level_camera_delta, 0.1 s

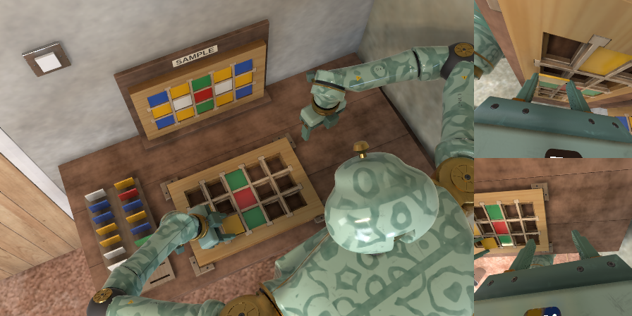R 195 1159 624, -1 100 0, 84 1 54, 72. L -58 1329 401, 55 80 24, -40 0 92, 55. Base. Camera 1384, -2 91 42, 100 2 0

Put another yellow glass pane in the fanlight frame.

R500500500 L502507500501500498490 B500500500
